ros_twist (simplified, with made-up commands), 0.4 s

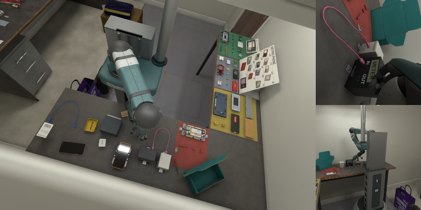R 309 158 104, 49 -18 -85, 35 94 0, 17, tips 17 25 106, 17 69 108, 6 44 74. Base. Camera 541 208 1102, -45 2 -89, -22 97 14

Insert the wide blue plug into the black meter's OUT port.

twist: {linear: {x: 0.030, y: -0.222, z: 0.018}, angular: {x: 0.40, y: 0.19, z: -1.26}}
gripper: {position: 0.017}
thumb: {thumb_x: 0.000, thumb_y: 0.000, thumb_z: 0.000}
index: {index_x: 0.000, index_y: 0.000, index_z: 0.000}
middle: {middle_x: 0.000, middle_y: 0.000, middle_z: 0.000}
cmd_vel: {linear: {x: 0.000, y: 0.000}, angular: {z: 0.000}}
